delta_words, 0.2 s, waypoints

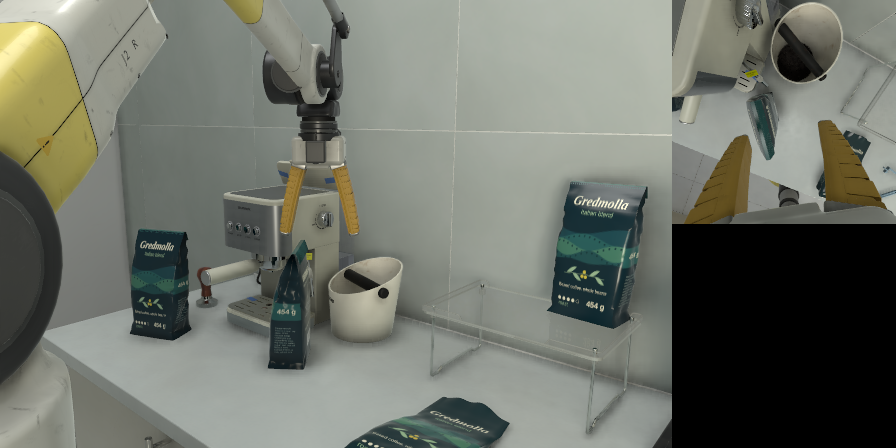R -29 203 947, 0 100 0, 99 0 -10, 95. Camera 438, 0 19 98, 100 0 0

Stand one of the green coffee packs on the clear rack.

R left 9 down 2 away 3 close 1
